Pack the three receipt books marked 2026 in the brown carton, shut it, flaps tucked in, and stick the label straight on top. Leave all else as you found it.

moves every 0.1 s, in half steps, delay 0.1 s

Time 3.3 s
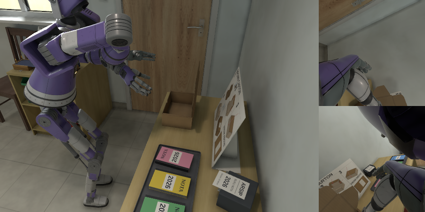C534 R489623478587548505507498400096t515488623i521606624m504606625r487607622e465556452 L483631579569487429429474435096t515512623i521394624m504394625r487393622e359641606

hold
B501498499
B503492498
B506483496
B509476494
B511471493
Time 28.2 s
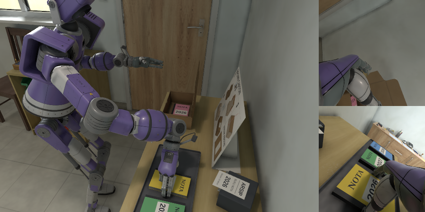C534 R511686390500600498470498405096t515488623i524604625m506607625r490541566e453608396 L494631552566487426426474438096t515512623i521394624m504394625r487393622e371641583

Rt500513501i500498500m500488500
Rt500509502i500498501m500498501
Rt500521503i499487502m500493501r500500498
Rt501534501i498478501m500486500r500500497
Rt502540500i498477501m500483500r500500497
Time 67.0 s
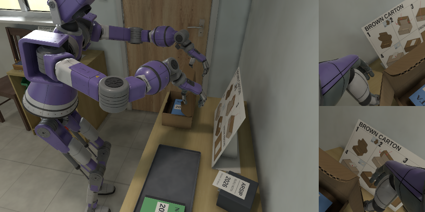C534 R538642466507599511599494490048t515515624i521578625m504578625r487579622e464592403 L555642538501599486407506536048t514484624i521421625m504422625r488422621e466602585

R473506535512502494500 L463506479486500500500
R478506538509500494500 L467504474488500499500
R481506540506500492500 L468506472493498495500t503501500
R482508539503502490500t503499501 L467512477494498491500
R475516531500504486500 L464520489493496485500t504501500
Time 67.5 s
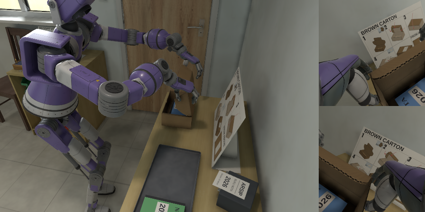C534 R533643476515597519599488488047t513516624i521578625m504578625r487579622e463596403 L546643531505597477407513534048t512484624i521421625m504422625r488422621e460607592

R465526522498504479500t504499501e495526504 L460526501491494481500t505502500
R458534514496506475500 L459534510489494477500t505502501
R457540509497506473500t504499500 L461538514489494475500
R459546505499506474500 L464544513492496477500i500501500
R466548503499506477500i499500500 L470546511492496480500
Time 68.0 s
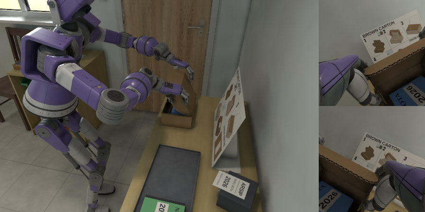C534 R524651480535592516593467484048t515516625i522579625m504578625r487579622e461604404 L536651533525592469410534528049t516485625i521421625m504422625r488422621e446614601

R472550502498504482500t503498500i499499500 L476548510493496485500i499502500
R477554501498502486500e487536508 L480552510495498489500t502500500
R484544501499502492500i500497500 L489542509497498493500t501500500i499503500
L497526505
R498508499t501501500i500498500r500499500 L502508501t500496499m500501500r500504500
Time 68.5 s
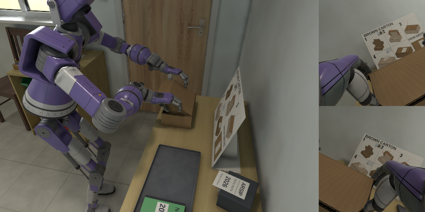C534 R518662481548587514587455482051t516514625i521581625m504578625r487579622e457615406 L531662534536587466414545525051t516487625i521420625m504422625r488422621e435623603

Rt500507499i500497500m500498500r500495500 Lt500491499i500504500m500502500
Rt500509499i500496500
Rm500498500 Lt501493500i500505500m500502500r500503500
Rt501506500i499495500m500498500r500498500 Lt501494500m500503500r500503500
Rt501505500i499494500m500497500r500498500 Li500505500r500503500
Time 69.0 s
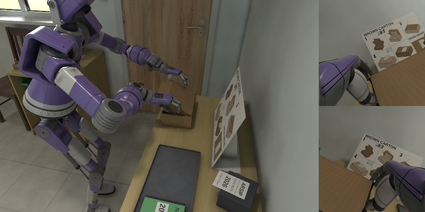C534 R518662481548587514587455482043t514520624i522579625m504576625r487574622e457615406 L531662535536587466414545524042t514480624i521422626m504424625r488427621e434624603

Rt501503500i499496500r500498500 Lt502498500i500504500
Rt502500500m500499500 Lt502500500i500502500
Rt502499500i500498500m500501500 Lt502501500m500499500
R501494496t502499500 L503494502t502501500e504488505
R503476485499500504500t502496500i500501500m500504500r500504500 L507476510502500501500t502503500i499499500m500496500r499496500
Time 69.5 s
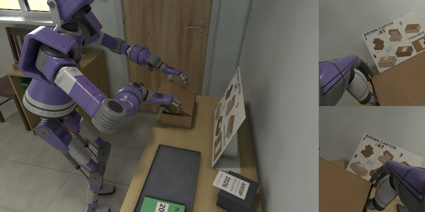C534 R518662480547587514588455482041t513520624i521578626m504574625r488572622e457615406 L531662535536587466414545524040t513480624i522423626m504426625r488429621e434624603

R505458479500498507500t502493500i500503500m500506500r500509500 L512458518504500505500t502507500i499496500m500494500r499491500
R505454476499496509500t501492500i500504500m500507500r500510500 L510448517506502509500t502509500i500495500m500493500r500489500
R507460476499494512500 L507440517509502509500i500496500
R515474476500492514500 L501428516512502511500t500503500
R520494475502488514500 L493418510513502512500
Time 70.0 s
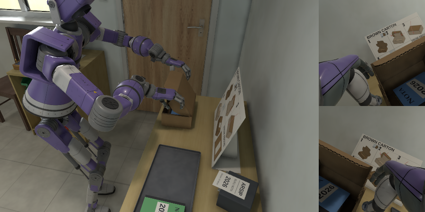C534 R519652475540591515592462486055t515512624i521582626m504582625r487582622e456608400 L534649539530591471412538527055t515488624i521418626m504418625r488418621e439613606

R527516475505482511500e485474472 L489412502513504509500
R535532476509478509500 L487410488514504508500
R537542475510478510500 L489418467515502506500
R541548473510478510500 L490428446513504502500
R543548474511476508500 L492450425513504499500e557488462
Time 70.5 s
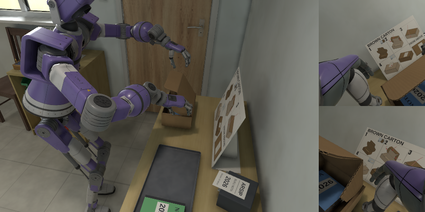C534 R527659469527593526596472501055t515512624i521582626m504582625r487582622e453602394 L530627536523596482410528534056t515489624i521417626m504418625r488417621e445602607

R540546479510478507500 L492470411512502497500e562496451
R533542489508482506500 L489484401508502496500
R525538503507488505500 L486494399505502496500
R520530514503492502500 L481502403
R514528525502496501500 L478504403
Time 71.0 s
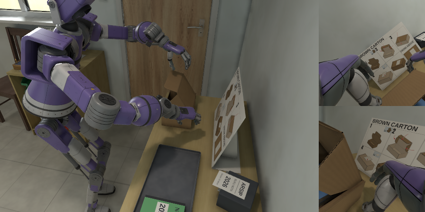C534 R536670466516592537596477515055t515512624i521582626m504582625r487582622e455602396 L527621511525596489412527539056t515489624i521417626m504418625r488417621e461602593

R511526533 L476506402
R506520529 L482506418e534506438
R503512517 L488502455
L497500488
hold
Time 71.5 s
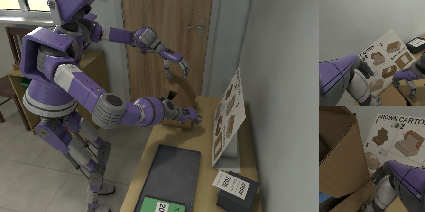C534 R538675472515592537596478516055t515512624i521582626m504582625r487582622e459607402 L522622492525596490412527538056t515489624i521417626m504418625r488417621e470605577

hold
R500500500
L499502502
R493498503501498498500 L493530503
R487498505 L485562504
R488500503 L474576506
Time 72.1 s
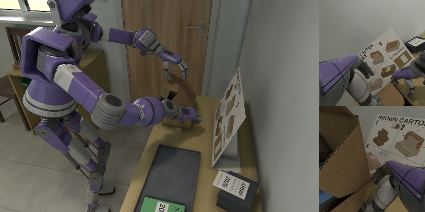C534 R537675473516591538596477516055t515512624i521582626m504582625r487582622e458607402 L521626493525596489412527539056t515489624i521417626m504418625r488417621e469606578

L467564508498500499500
L470558508496500495500
L478554507494500488500e465536522
L487552505491500481500e460536521
L495548504490500476500e458542517
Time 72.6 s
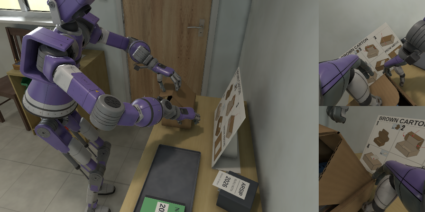C534 R536675473516591538596477516055t515512624i521582626m504582625r487582622e457608401 L515642494531594486414534537057t515489624i521417626m504418625r488417621e461617583

L503548500492500477500e463540510
L511540498493500483500
L520534497495500489500t500497500
L521530498497500493500
L518524498
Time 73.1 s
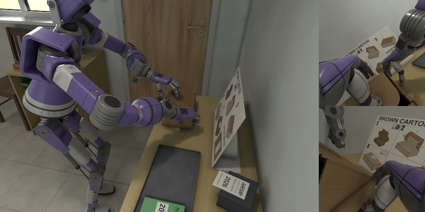C534 R536675473516591538596477516056t515512624i521583626m504582625r487582622e457608401 L517652494544587480420549535058t515491624i521417626m504418625r488417621e453626585

L514524498t499496500
L508524499500498497500
L500526500498498496500t499496500
L495526504497500493500t500496500
L495522504497500490500
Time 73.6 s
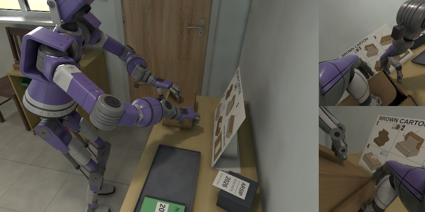C534 R536675473516591538596477516056t515512624i521583626m504582625r487582622e457608401 L517658494547586480421551534057t515489624i521417626m504418625r488417621e451629584

Ri499498499 L495518504
L493514503500500500500t499497501
L488510503505500511500i500502500
Ri500498500 L478506507508500520500
L479504505510500527500t500495500i500503500r500503500e525474503
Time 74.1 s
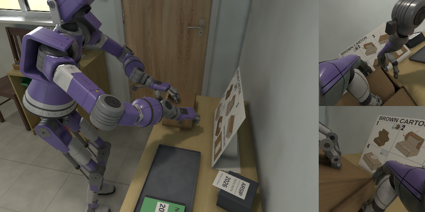C534 R536675473516591538596477516056t515511624i520582625m504582625r487582622e457608401 L514662495545587480420549535060t515489625i521414626m504415625r488417621e448632584

Ri501500500 L487508505513500529500t501492499i500505500m500504500e533470494
Ri501501500 L492512501513500529500r500503500
L494516501511500525500t500505500i500503500m500503500r500498500
L494518501508500520500i500503500
L494520501507500515500m500504500
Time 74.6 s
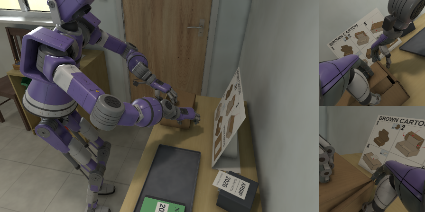C534 R536675473516591538596477516056t515511624i521582625m504582625r487582622e457608401 L510665496523597490411525538055t515485625i521417626m504415626r488419621e454626583

L497522500506500512500
L500518500505500511500i500502499m500505499
L500512500i500500499
Li500499500m500504500
hold
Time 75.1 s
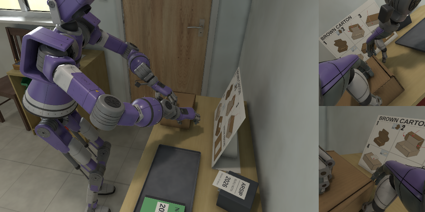C534 R536675473516591538596477516056t515511624i521582625m504582625r487582622e457608401 L510669496515599494409516539056t515489625i521419625m504417625r488417621e456625581

Lm500504500
hold
Rt500498501i500503501m500501500
Rt500492501i500509502m501506501r500491498
Rt500484501i502517501m502514501r501471484
Rt500481499i502517499m502519500r502460460
Rt500486498i502512498m502517499r502473454
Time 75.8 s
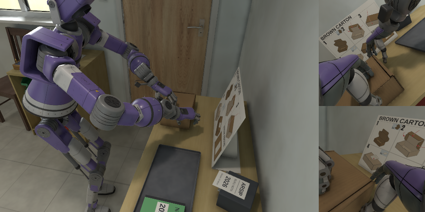C534 R536675473516591538596477516074t515502626i522593627m505589626r488568617e457608401 L510669496515599494409516539056t515489625i521418625m504418625r488417621e456625581

Ri501506498m501510499r502489468
Rt500497499r501498487 Lm500502501
Rr500499494
Rt500505501i500501500m500499500r500500496 L500500500t500499499i500502500m500503500r500502500
R500492480t500511501i500496500m500493500 L505478503499500502500t500499500i500501500m500501500r500504500
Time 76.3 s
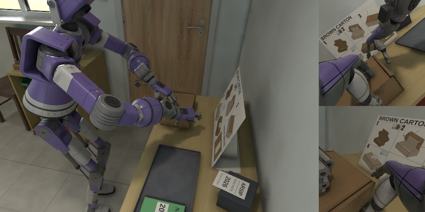C534 R536675473516591538596477516096t515488623i524601626m506606625r490540569e457608401 L509669496515599494409516539056t515489625i521418625m504418625r488417621e456625581

R501482454500504500500t500515501i500491500m500488500e490474473 L513448509496500502500t501490499i500506499m500504499
R502474432495512497500t500512500i500490500m500488500e478474462 L537442524490502500500t501480497i500511499m500506499
R501474420493518493500t500512500i500491499m500488500 L560460540484504501500t499500500i500501500m500501500
R501472412490524490500t500513500i500490500m500488500 L576474552480506500500t499506501e494462540
R501470405485528487500t500507500i500489500m500488500 L585478556477506501500e494460535
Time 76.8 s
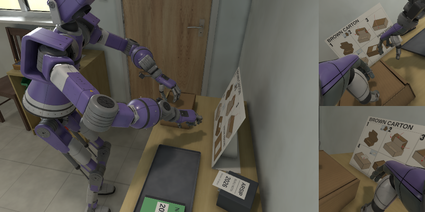C534 R536670460521592534596475510069t515507624i523590626m506591625r490540566e452604394 L516660501513598487410517540036t515476623i521426625m504424625r488421621e457620586

R502468401483534483500t500505500i500490500m500489500 L593486562474506501500e499466526
R502470398483536483500t500503500i500496500m500495500 L597496564473506500500e506470516
R504470395481538482500i500497500m500497500 L602500568473504500500e512480501
R504468397482538480500t500503500i500497500m500497500 L602496568473504500500e513510478
R504472397481538479500t500501500i500498500m500499500 L574498548478504499500e509526470
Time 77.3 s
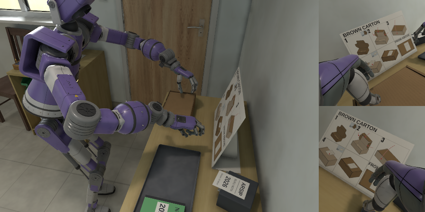C534 R538662432541590510591460485047t515516625i523578626m506578625r490540566e441603385 L541656516511593465412525540048t515484624i521422625m504422625r488421621e458611591

R504472397480538480500t500507499i500496499m500496499r500501499 L528502520
R506474399481538482500t499500500i500501500m500501500 L505500503498500499500
R509482405483534483500i500501500m500501500e499502502
R513494413483530486500t500497500
R519498422485526487500r500500501
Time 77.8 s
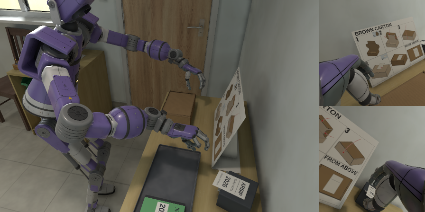C534 R539655404555581479573441465042t515519624i523576625m506576625r490541566e436604382 L551655522511589455412530538048t515484624i521422625m504421625r488421621e460614587

R521518439490520490500
R526534457
R521534478498504499500
R510516493
hold
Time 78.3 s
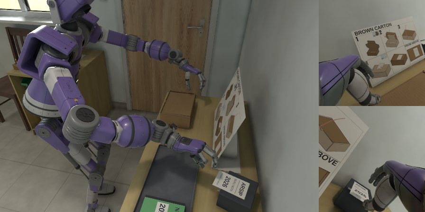C534 R545659389556575464563434460044t515518624i523576625m506576625r490541566e440608386 L551656522511589456412529538048t515484624i521422625m504421625r488421621e460614587

hold
R501504498
R514528490t500505500i500495500m500495500
R528552481e526524529
R534554480i500495500m500495500e530524534
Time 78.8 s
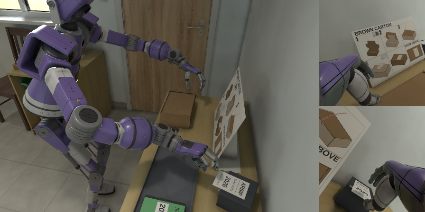C534 R547663387556575464563434460038t515520624i523573625m506573625r490541566e441610388 L551656522511589456412529538048t515484624i521422625m504421625r488421621e460614587

R534536480500500497500t500504500i500495500m500495500e527520531 L500500500
R532520479i500495500m500495500
R532508479t500504500i500495500m500495500
R525498486t500504500i500495500m500495500
R512496494t500504500i500495500m500495500
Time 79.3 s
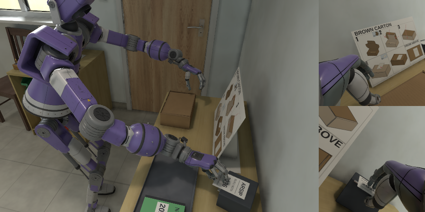C534 R556670381557574464562433460025t515526624i523565625m506566625r490541566e448615396 L551656522511589456412529538048t515484624i521422625m504421625r488421621e460614587

R501492498t500504500i500495500m500495500
R497492500t500504500i500495500m500495500
R496494502t500504500i500495500m500495500
R496494502t500504500i500494500m500495500
R496496502t500504500i500494500m500495500
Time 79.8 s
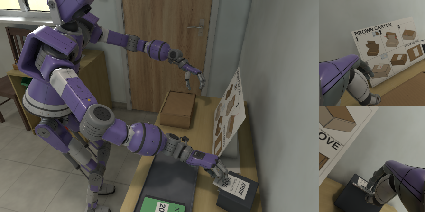C534 R557669381557574464562433460011t515532624i524557626m506557625r490541566e449614396 L551656522511589456412529538048t515484624i521422625m504421625r488421621e460614587

R496496502t499504500i500494500m500495500
R496498502t499505500m500495500
R499496502t500505500
R500496500t500502500i499496499m500498499
R504492498t501507497i499493497m500496497r500500498
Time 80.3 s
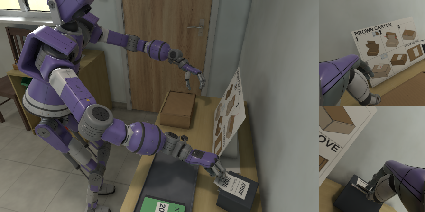C534 R556668382557574464562433460001t515537625i524552626m506552626r490541566e448614395 L551656522511589456412529538048t515484624i521422625m504421625r488421621e460614587

R509480494t502511496i498491497m499493496r500500497
R513466492t502513495i498492497r500500497
R516458492t502513496i497492497m499494497r500500497
R518458488r500500497
R518460488r500500497
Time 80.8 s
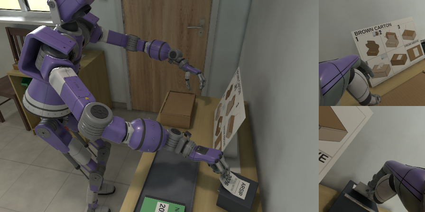C534 R559660380557574464562433460000t515539624i524549625m506550625r490541562e448611394 L551656522511589456412529538048t515484624i521422625m504421625r488421621e460614587

R517460490r500500497e508476496
R514458490r500501497
R511456491
R503458495r500501498
R496456502
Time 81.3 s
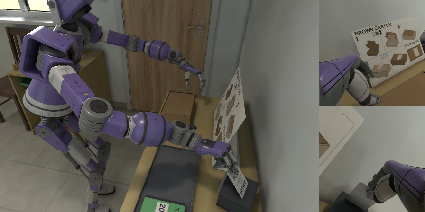C534 R563649377557574464562433460000t515539624i523550625m505550625r490542558e450606392 L551656522511589456412529538048t515484624i521422625m504421625r488421621e460614587

R476462513500498500500
R455466522r499501499
R434474531500496500500
R419476541498496499500e443476457
R413478543500496497500e440476460
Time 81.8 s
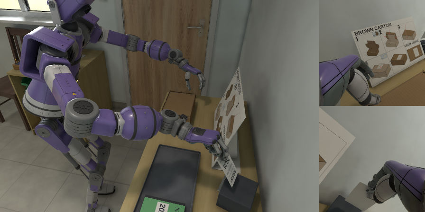C534 R552640383558574465563433462000t515539624i523550625m505550625r489543556e442601384 L551656522510589456412529538048t515484624i521422625m504421625r488421621e460614587

R418480542501496498500e447478467
R448488524500496500500
R481496509
R499502502
hold
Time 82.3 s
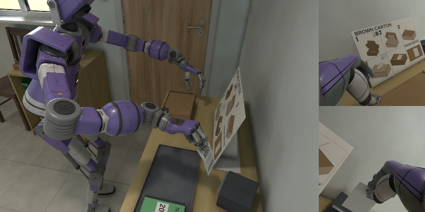C534 R538636390559573466563432464000t515539624i523550625m505550625r489543556e431596378 L551656522510589456412529538048t515484624i521422625m504421625r488421621e460614587

hold
hold
R481500548500496500500
R463498594500492500500
R455496615500492500500
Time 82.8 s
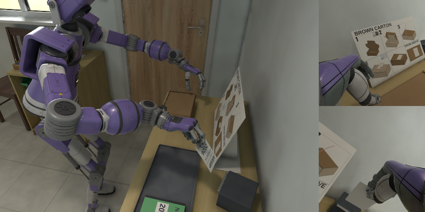C534 R535636397560573468564432465000t515539624i523550625m505550625r489543556e431597378 L551656522510589456412529538048t515484624i521422625m504421625r488421621e460614587

R455494615498492499500t501512495m500495498e526516516
R459496616498492499500e535520523
R466498613501492498500e542526530
R473500611500492500500e548532539
R480500611500492500500e554534548
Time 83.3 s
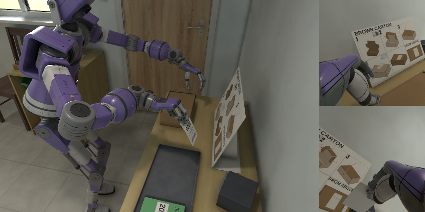C534 R525635427563572472566431470000t514539623i523549625m506550625r489543556e439602383 L551656522510589456412529538048t515484624i521422625m504421625r488421621e460614587

R488500610500492500500e557534558
R494502609500492500500e560534567
R502502607498494499500e560532575
R508504606498494499500e558528581
R513502605500494500500e551522583
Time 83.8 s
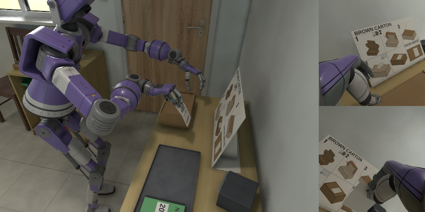C534 R523635456565572476567430475000t514539623i523549625m506550625r489543556e454611399 L551656522510589456412529538048t515484624i521422625m504421625r488421621e460614587

R516504605500494500500e546522587
R517504603501494498500e540518588
R514506604501494498500e535514589
R516502605500494500500e528510591
R516502602500494500500e522508590
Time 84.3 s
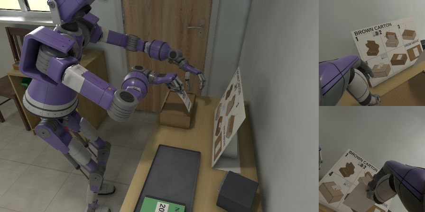C534 R528637485567571479568430478000t514539623i523549625m506550625r489543556e466616423 L551656522511589456412529538048t515484624i521422625m504421625r488421621e460614587

R514506601500494500500e517506590
R513504595500494497500e511502584
R509500563
R503500520500498500500
hold
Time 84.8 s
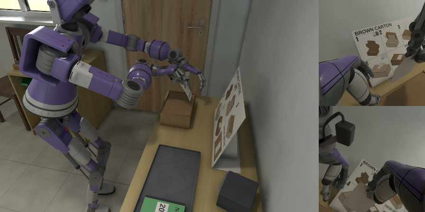C534 R531637507568571481568429481000t514539623i523549625m506550625r489543556e470617445 L551656522511589456412529538048t515484624i521422625m504421625r488421621e460614587

hold
hold
hold
R500518500500500497500 L500502497
R498536499499500494500 L499506492
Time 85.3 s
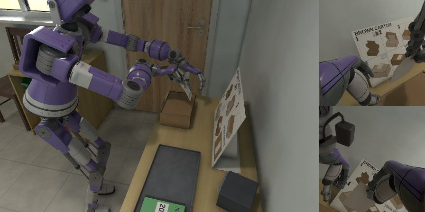C534 R531637506568571482568429481000t514539623i523549625m506550625r489543556e470617445 L551656522511589456412529538048t515484624i521422625m504421625r488421621e460614587

R498544499499500494500 L499508492
R498542499499500494500 L499506492
R492540501 L499504492
R485536504e491514506 L499506492
R479532505e493512507 L499506492
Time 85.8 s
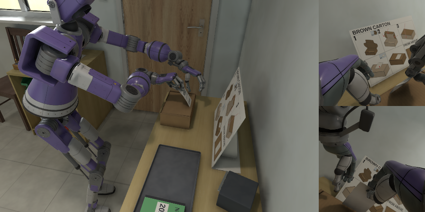C534 R530648506571568481565426482000t514539623i523549625m506550625r489543556e467623446 L550657520510589456412529538048t515484624i521422625m504421625r488421621e460615586

R474530506e490514507 L497506488
R470528508e489518509 L492506467
R471530509e489518509 L488508445
R475532507 L484514437
R479534505i499494498m500494497 L485514442
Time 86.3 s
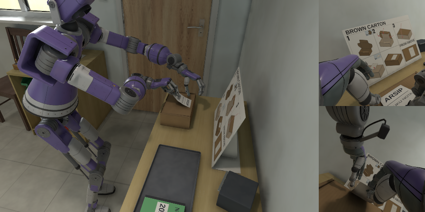C534 R523657508571568481565426482000t514539623i523549625m506550625r489543556e464627448 L548660511510589456412529538048t515484624i521422625m504421625r488421621e461616584

R482536504e478526507 L489522460
R485536504e474532506 L493526475
R490522503e480522503 L497524490
L498516496
L498516499t500501500
